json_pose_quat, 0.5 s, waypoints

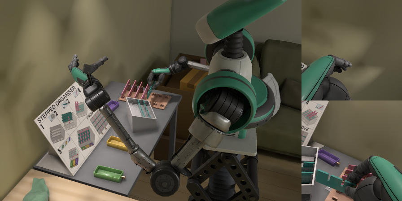R 398 -516 885, 33 35 -87, 94 -7 33, 0, tips 15 39 124, 23 53 126, 7 52 125, -10 40 59, -21 40 53. L 500 75 1333, -4 -98 17, -99 7 13, 96, tips 15 12 123, 21 -106 124, 4 -106 125, -13 -107 122, -28 -104 102. Base. Camera 41 1158 1920, 18 -82 -55, -98 -22 1
{"right": {"position": [0.398, -0.516, 0.885], "rotation": [0.008, -0.686, -0.683, -0.252], "gripper": 0.000, "thumb": [0.015, 0.039, 0.124], "index": [0.023, 0.053, 0.126], "middle": [0.007, 0.052, 0.125], "ring": [-0.010, 0.040, 0.059], "little": [-0.021, 0.040, 0.053]}, "left": {"position": [0.500, 0.075, 1.333], "rotation": [0.587, 0.474, -0.434, 0.492], "gripper": 0.096, "thumb": [0.015, 0.012, 0.123], "index": [0.021, -0.106, 0.124], "middle": [0.004, -0.106, 0.125], "ring": [-0.013, -0.107, 0.122], "little": [-0.028, -0.104, 0.102]}, "base": [0.000, 0.000, 0.000]}

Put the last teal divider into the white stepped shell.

{"right": {"position": [0.419, -0.414, 0.936], "rotation": [0.077, -0.610, -0.762, -0.201], "thumb": [0.017, 0.056, 0.117], "index": [0.021, 0.045, 0.122], "middle": [0.006, 0.043, 0.121], "ring": [-0.010, 0.041, 0.057], "little": [-0.021, 0.041, 0.051]}}
